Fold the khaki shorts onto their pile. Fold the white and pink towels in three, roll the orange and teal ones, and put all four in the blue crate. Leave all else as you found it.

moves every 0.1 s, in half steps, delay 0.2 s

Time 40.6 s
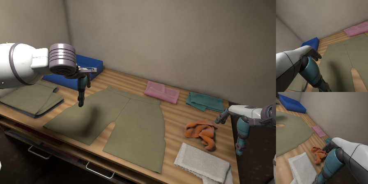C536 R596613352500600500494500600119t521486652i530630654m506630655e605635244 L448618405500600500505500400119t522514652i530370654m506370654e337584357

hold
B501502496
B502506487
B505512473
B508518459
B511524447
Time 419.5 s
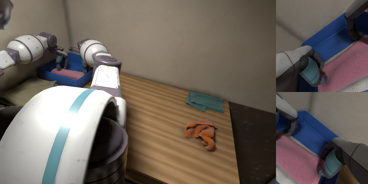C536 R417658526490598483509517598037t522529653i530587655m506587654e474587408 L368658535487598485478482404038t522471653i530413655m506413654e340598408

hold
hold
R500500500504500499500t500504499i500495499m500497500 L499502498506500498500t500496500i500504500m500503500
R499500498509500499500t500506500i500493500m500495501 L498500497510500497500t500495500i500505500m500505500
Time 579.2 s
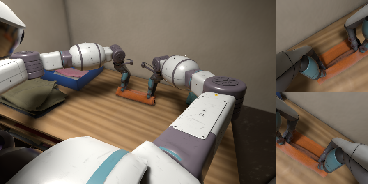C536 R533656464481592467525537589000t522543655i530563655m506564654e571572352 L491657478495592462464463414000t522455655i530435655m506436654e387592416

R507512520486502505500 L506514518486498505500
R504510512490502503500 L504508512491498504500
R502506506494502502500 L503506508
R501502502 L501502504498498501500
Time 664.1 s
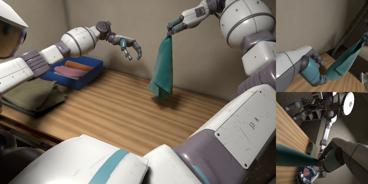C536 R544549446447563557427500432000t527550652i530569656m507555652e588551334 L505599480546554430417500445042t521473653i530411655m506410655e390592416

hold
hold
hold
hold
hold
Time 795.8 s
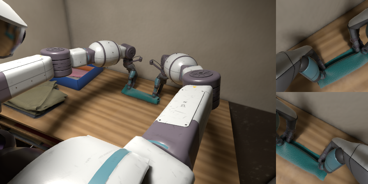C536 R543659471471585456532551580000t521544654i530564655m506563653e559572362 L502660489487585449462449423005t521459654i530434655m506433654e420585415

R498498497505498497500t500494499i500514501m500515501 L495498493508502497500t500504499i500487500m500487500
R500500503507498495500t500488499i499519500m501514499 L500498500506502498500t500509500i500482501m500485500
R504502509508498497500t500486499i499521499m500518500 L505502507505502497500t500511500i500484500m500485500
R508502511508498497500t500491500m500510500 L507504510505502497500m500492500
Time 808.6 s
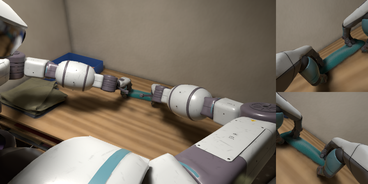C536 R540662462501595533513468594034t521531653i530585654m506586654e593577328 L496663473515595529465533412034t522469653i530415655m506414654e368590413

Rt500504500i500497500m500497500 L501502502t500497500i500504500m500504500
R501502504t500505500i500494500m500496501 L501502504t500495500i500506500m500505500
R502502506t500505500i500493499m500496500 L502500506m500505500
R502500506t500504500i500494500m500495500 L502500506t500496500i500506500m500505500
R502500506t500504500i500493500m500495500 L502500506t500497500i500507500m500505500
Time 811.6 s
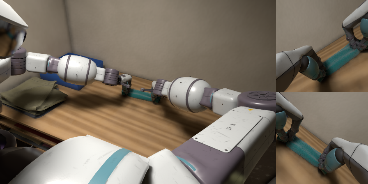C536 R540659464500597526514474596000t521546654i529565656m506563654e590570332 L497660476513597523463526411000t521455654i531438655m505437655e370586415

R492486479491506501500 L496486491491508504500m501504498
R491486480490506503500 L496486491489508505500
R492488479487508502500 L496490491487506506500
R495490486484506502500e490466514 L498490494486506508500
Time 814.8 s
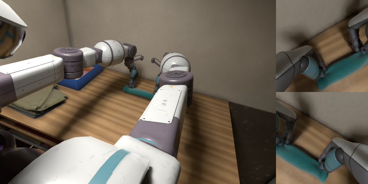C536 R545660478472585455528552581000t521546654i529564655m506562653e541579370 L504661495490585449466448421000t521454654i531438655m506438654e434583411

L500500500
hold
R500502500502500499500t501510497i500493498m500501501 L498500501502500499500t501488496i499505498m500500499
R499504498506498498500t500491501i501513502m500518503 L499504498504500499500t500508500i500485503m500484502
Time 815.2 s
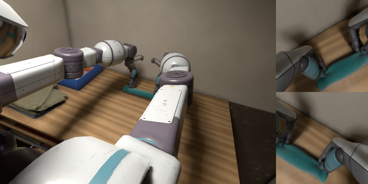C536 R546660478472585455528552581000t521546654i529564655m506562653e541579370 L504661495490585449466448421000t521454654i531438655m506438654e434583411

R500502497509496496500t500467501i501536502m500541503 L498504497510502497500t500532500i500465503m500461502
R499500498514496492500t500461500i500542500m500545500 L500502497514504495500t501538501i499455501m500457501e427488522
R500496503517496493500t500460497i499531498 L501496502517504493500t500542498i499468499m500470499
R500498503517496493500t500471495i499519497m500518498e546474472 L502496503517504493500t500522498i499482498m500483499
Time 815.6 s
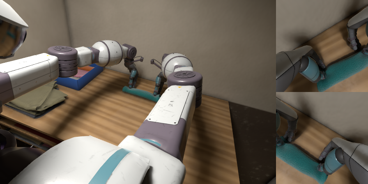C536 R546661478476588458528548583037t522529655i530585658m505588657e547578368 L504662494490588453464453419033t521470655i531417658m506414657e427583413

R501500504517498493500t500490498i500514497m500512499 L502502503517504493500t500508498i500484496m500485498
R501492509518498494500t502501500i500513497m501511499 L503494508517504493500i500485496m500486498
R500488507518496494500t502507502i500505500m500504500 L502488506517504493500t500498500i500493498m500488498
R501480504515496494500t500505501i500498501m500499500 L502482503515502494500i500501500m500496499
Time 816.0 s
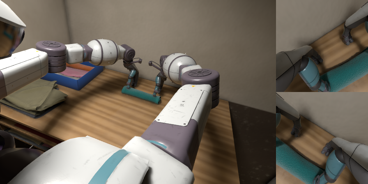C536 R546660479482594470529535589095t522497652i529612654m505613654e558572362 L505661495493594465460466415088t522498653i530389655m506389654e415580417

R501476502513498494500t498502501m500496501 L501478502514502495500i500504502m500504501
R500478500513498494500t498501500 L500478500514502495500m500506501
R501480502514496495500 L500480500514504495500m500505501
R500480500514496495500m500499500 L500480500514504495500
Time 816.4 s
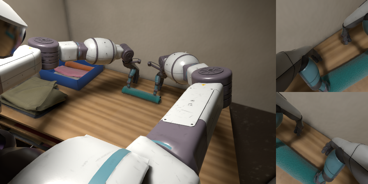C536 R546656481487597479528523593090t522503653i529613655m506614654e564567358 L505657497496597476457477413091t521497653i529387654m506384654e406577418

R499486498511498495500 L500484500511502495500
R499490496508498497500e514482488 L499490496506498498500m500501500
R499496491e512488489 L497498492504496499500
R499500488504498502500e515492487 L497500490506496501500
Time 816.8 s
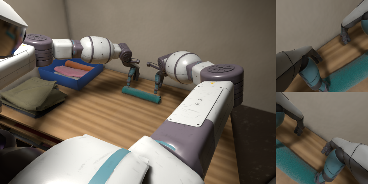C536 R547652481492599488527514595088t521504653i529613655m506613654e569563355 L505653497499599485455486412089t521497653i529387655m506387654e400574419

R502502486506496501500 L497500490506496501500
R501496487506496501500 L497494490507494503500
R500496486506496501500 L496496488507494503500
R500498486506496501500 L495498486507494503500
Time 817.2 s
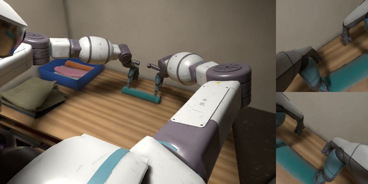C536 R547652479492599492524510596088t521504653i529613655m506613654e572561352 L505653495498599489458490410089t521497653i529387655m506388654e397573419

R500498486504496499500 L496498488506494501500
R498498487504496499500 L496498488506494501500e491486501
R501498487507496500500 L496498488507494503500
R502500486506496501500 L496498488507494503500
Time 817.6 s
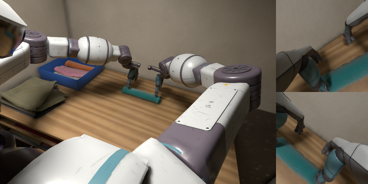C536 R546651476492600495522507597088t521504653i529613655m506613654e576560348 L504652493498600494462493408089t521497653i529387655m506388654e395571419

R500498486506496501500 L498498487507494503500
R500498486504496499500 L496496488506494501500
R500498486504496499500 L495498489506494501500
R498498487506496501500 L496498488507494503500
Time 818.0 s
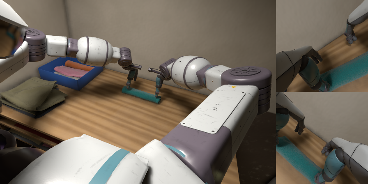C536 R546651473492600500519502598088t521504653i529613655m506613654e580559345 L503652490496600499467498406089t521497653i529387655m506388654e393569419

R501498487506496501500e514492482 L498500487507494503500
R502498486506496501500 L498498487507494503500
R500498486507496500500 L496498488507496503500
R500498486 L496498488507496503500
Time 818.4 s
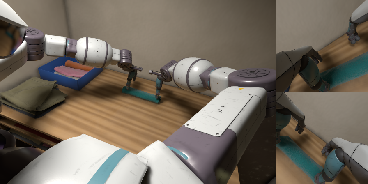C536 R546650471492600503516499599088t521504653i529613655m506613654e583558341 L502651488495600503471502404089t521497653i529387655m506388654e392568419

R501498487504498499500 L497498490506494501500
R499498491504496499500 L499498491504496502500
L498500494503498500500
R500502497
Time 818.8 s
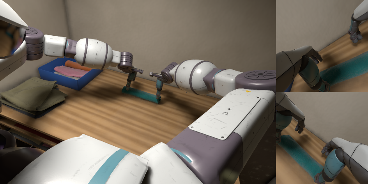C536 R546650468492599507514494599088t521504653i529613655m506613654e586557338 L502651486494600508474506404089t521497653i529387655m506388654e391568419

hold
R500500500
hold
R499500498
R499504496 L499504498
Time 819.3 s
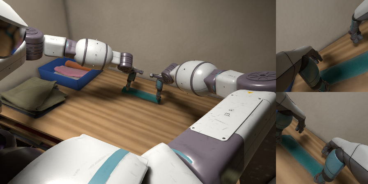C536 R546650467492599508512493599088t521504653i529613655m506613654e587558337 L501651485494599509475507403089t521497653i529387655m506388654e391568419

R498510494500502500500 L497510495
R495518489 L495518493498502501500e500502500
R492522489500502500500 L495522493
R494524492500502500500 L497524495500502500500
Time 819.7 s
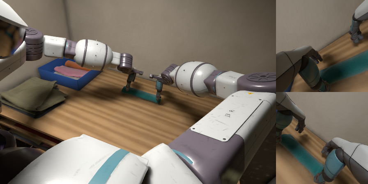C536 R546651466493599508513493599088t521504653i529613655m506613654e587558336 L501652484494599509475507403089t521497653i529387655m506388654e391568419

R497526495 L498528497
R499526498e498512504 L500528500
R500526500e496510505 L501524502
R500528500e496512505 L500526500
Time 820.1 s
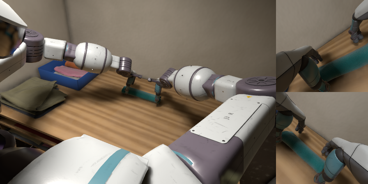C536 R545657465493599508514493599088t521504653i529612655m506613654e588561336 L500657484494599509474507404089t521497653i529387655m506388654e390570419

R500526500 L500524500
R500518500 L500520497
R500508500 L500508500
R502502499 L500502500
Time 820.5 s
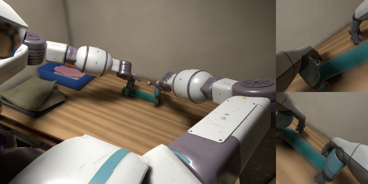C536 R545661465493599508514493599088t521504653i529612655m506613654e587564337 L500662484494599508474506404089t521497653i529387655m506388654e391573419

R502502499
hold
hold
Rt500503500i500497500m500497500 Lt500496500i500502500m500503500
Rt500507500i500494500m500493500 Lt500493500i500505500m500507500
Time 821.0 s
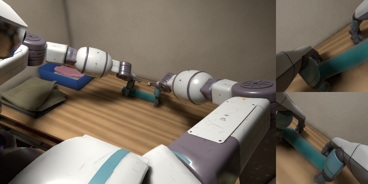C536 R545663465492599508514493599088t521504653i529612655m506613654e587564337 L500663484494599509474507404089t521497653i529387655m506388654e391574419

Rt500510500i500491500m500490500 Lt500490500i500508500m500510500
Rt500512500i500489500m500489500 Lt500489500i500510500m500511500
Rt500511500i500489500m500489500 Lt500489500i500511500m500511500
Rt500510500i500489500m500489500 Lt500489500i500511500m500511500
Rt500509500i500489500m500489500 Lt500490500i500511500m500511500
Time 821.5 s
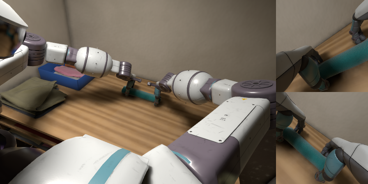C536 R545662465493599508514493599070t522513653i529604655m506603654e587564337 L500663484494599509474507404071t522488653i529395655m506397654e391574419

Rt500509500i500488500m500489500 Lt500491500i500511500m500512500
Rt500509500i500488500m500489500 Lt500491500i500511500m500512500
Rt500509500i500488500m500488500 Lt500491500i500511500m500512500
Rt500510500i500494500m500490500 Lt500490500i500511500m500506500
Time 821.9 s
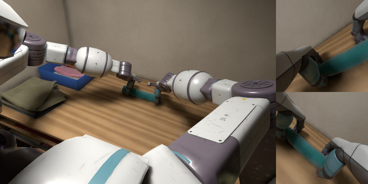C536 R545663465493599508514493599045t522524653i529590655m506589655e587564337 L500663484494599509474507404045t522476653i529409655m506411654e391574419

Rt500510500i500494500m500495500 Lt500490500i500507500m500505500
Rt500500499m500499500 Lt500497500i500503499m500501500
Rt500503499i500493499m500497499 Lt500497499i500505499m500504500
Rt500507498i500490498m500495499 Lt500493498i500509498m500506499
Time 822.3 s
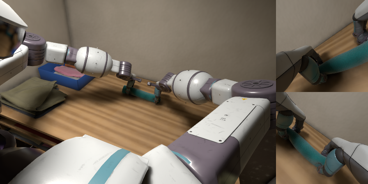C536 R545662465493599508514493599024t522534654i529580655m506578655e587564337 L500663484494599509474507404026t522467654i529420655m506420655e391574419

Rt500510498 Lt501490498i500510498
Ri500493498 Lt501490498
Rt500508498i500494498m500497499 Li500506498m500503499
Lt500492498m500503499
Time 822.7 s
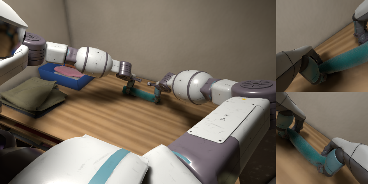C536 R545662465492599508514493599017t522537653i529574654m506575654e587564337 L500663484494599509474507404018t522464653i529425654m506425654e391574419

Rm500497499
Rm500497499 Lm500503499
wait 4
R501500502 L501500502
hold
R500498500 L500498500
L500498500
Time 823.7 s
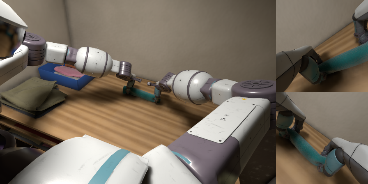C536 R545662465492599508514493599015t522538652i530572654m506574654e587564337 L500663483494599509474507404015t522462653i530426654m505426654e392574419

R500498500
Rm500497499 L500498500
R501498502 Lm501503499
L500496500
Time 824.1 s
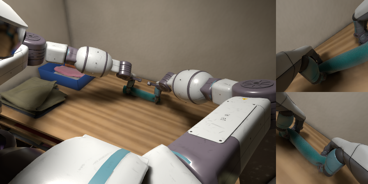C536 R545662465493599508514493599015t522538652i530572654m506574654e587564337 L500663483494599509474507404015t522462653i530426654m505426654e391574419

R500498500
R500498500 L501498502m500503499
R500496500 L498498501
L500498500
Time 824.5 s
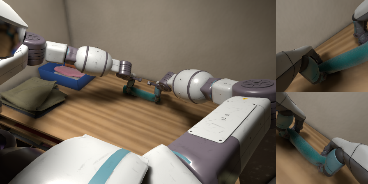C536 R545661465493599508514493599015t522538652i530572654m506573654e587564337 L500662483494599509474507404015t522462653i530426654m506426654e391573419

R500498500 L500498500i500506498
R500498500 L500498500e503492500
hold
R500498500 L500496500
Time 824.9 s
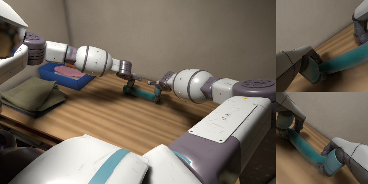C536 R545661465493599508514493599015t522538652i530572654m506573654e587564337 L500662484494599509474507404015t522462653i530426654m506427654e391573419

R499498498
L500498500
R500496500 L500496500
hold
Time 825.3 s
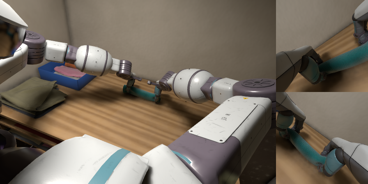C536 R545660465493599508514493599015t522538652i530572654m506573654e587563337 L500661484494599509474507404015t522462653i530426654m506427654e391572419

hold
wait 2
R500498500 L500498500
R500494500 L500494500
R500488500 L498488501
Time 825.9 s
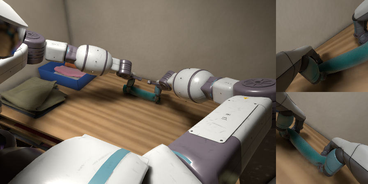C536 R545660465493599508514493599015t522538652i530572654m506573654e587563337 L500661484494599509474507404015t522462653i530426654m506427654e391572419

R500482500 L498484501
R498476501 L498476501
R497472502e500480500 L497472502
R495468503500502500500e498480501 L495468506
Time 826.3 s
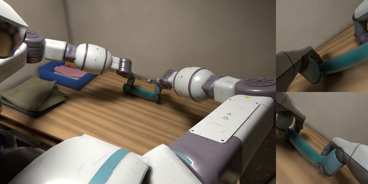C536 R545657465492599508514493599015t522538652i530572654m506573654e587562336 L500658484494599509474507404015t522462653i530426654m506427654e391571419

R492466503e499480498 L493466507501502502500
R492464506e499480498 L493464507
R492466506500502500500e497480502 L492468506500502500500
R491470504e497484502 L490470507
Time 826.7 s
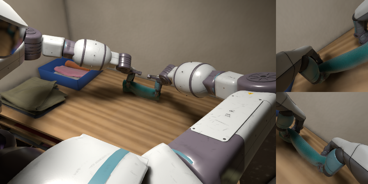C536 R544650466492599508515493599015t522538652i530572654m506573654e587558336 L499651485493599509473507404015t522462652i530426654m506427654e389567419

R489466505502502499500e497482502 L491464511502502499500
R484466509502502499500e493482505 L489464513502504499500
R481470511500504500500e491484509 L483470514500504500500
R476466515500504500500e488484514 L478466521502504499500
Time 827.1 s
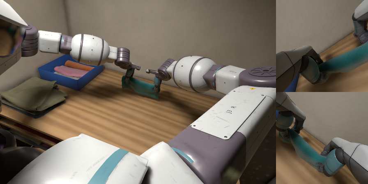C536 R542643467493599509517492598015t522538652i530572654m506573654e587554337 L498644487494599510471508404015t522462652i530426654m506427654e387564419

R470466516502506499500e484484516 L476466525502506499500
R467466519502506499500e481484518 L474464528502506499500
R463466521502506499500e477486523 L469466532502506499500
R462470522502508499500e476486525 L466470531502508499500
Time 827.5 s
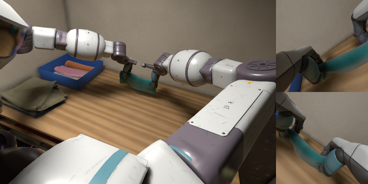C536 R536636470493599510520491598015t522538652i530572654m506573654e584551339 L493637491495599511468509406015t522462652i530426654m506427654e382561418

R457472523503508498500e474486526 L467472533502508499500
R460474523503508498500e471486528 L465472534502508499500
R459478522502508499500t501507499i500495499e469490529 L466478531502508499500
R460482523503508500500e470492526 L464482533503508498500
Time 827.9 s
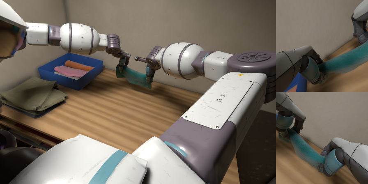C536 R529630474494599512525490596014t521538652i530572654m506573654e579548344 L487631497495599512464510407015t522462652i530426654m506427654e376558418

R459486522502508499500 L467486533503508498500
R460488523503508498500i500494498m500497499 L467488533502508499500
R460488523503508498500t501506499i500495499 L465488534502508499500
R457490523502508499500t501505499i500496499 L464488535503508498500e478496496
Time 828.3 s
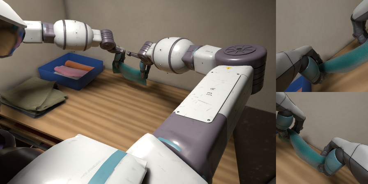C536 R520626479496599513531488594014t521538653i530572654m506573654e573546350 L479627505497599514458512410015t523462652i530426654m506427654e370557416

R456488524502508499500t501504499i500497499e462492529 L464488535503508498500e479494495
R456490524503508498500t501503499i500497499e459494529 L462490537503508498500
R454490525504508499500t501502500m500498500e458496530 L462492537502508499500
R454494525503508498500i500498500e454502532 L461492538502510499500
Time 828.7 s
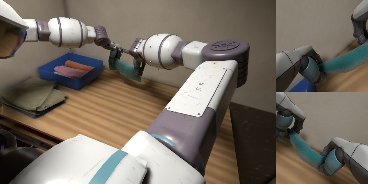C536 R511624484497599515536487592015t521537653i530572655m506573654e565546356 L472625512499599516453514413015t523462652i530426654m506427654e366556415

R454496525503508498500e453502531 L461494538503510498500
R454494525503508498500e454500528 L462494537503508498500
R457494523502508499500e455500527 L465496534502508499500
R466500517502508499500e462504522 L472500527502506499500
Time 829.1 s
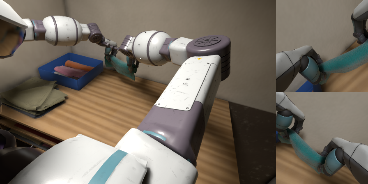C536 R501622490499598518542484590016t521536653i530573655m506573655e556546362 L464623520501598518447516416015t523462652i530426654m506427654e363557415

R474498516503506500500e472504515 L477498523503504498500
R484496512503504500500 L486496515503504498500
R491502504t500503499 L490502507
R494502502
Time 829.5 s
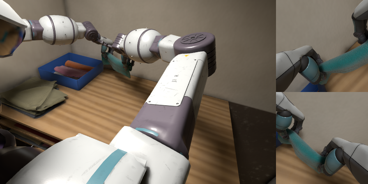C536 R494621494500598519546483587016t521536653i530573655m506573655e548546367 L458622526503598519444518419015t523461652i530426654m506427654e361558414

hold
Rt500503500
hold
hold
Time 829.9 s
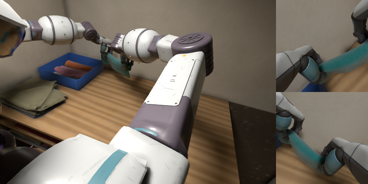C536 R493622494500598519546483587016t521536653i530573655m506573655e546547368 L457622527503598519444518419015t523461652i530426654m506427654e361559414

hold
hold
hold
hold
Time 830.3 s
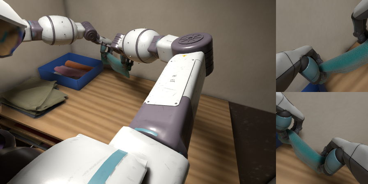C536 R493622494500598519546483587016t521536654i530573655m506573655e546547368 L457623527503598519444518419015t523461652i530426654m506427654e361559414

hold
hold
hold
B501500501
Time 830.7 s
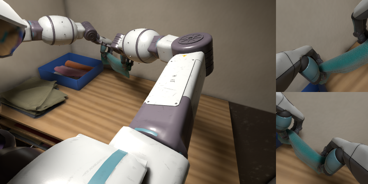C536 R493622494500598519546483587016t521536654i530573655m506573655e546547368 L457622527503598519444518419015t523461652i530426654m506427654e361559414

B504499510
B510497526
Li500506499 B517496544
B524495558
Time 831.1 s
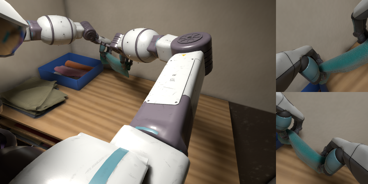C536 R490621495500598519545483588016t521536654i530573655m506573655e545547369 L454622527503598520445518418015t523461652i530426654m506427654e360559414

R496506505 B528495566
Lm500503499 B529494569
B527495567
L500496497 B524495561
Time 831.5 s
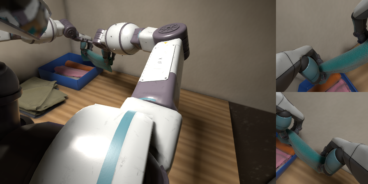C536 R456622510496598519529483594016t521536654i530573655m506573655e534547392 L414623535499598520460518410015t522462652i530426655m506427654e343559407

B519496550
Lt501494499 B513497534
L503498498498500501500 B507499516
L504498499t501494499i500504499
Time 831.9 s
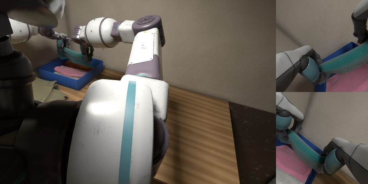C536 R421622517494598518513483598016t522536654i530573655m506573655e516547416 L376623535497598519475518405015t521462652i530427655m506427654e326559397

Lt501494499
L500496497501500502500t501495499
L499498498t501496499m500502500
Li500503499
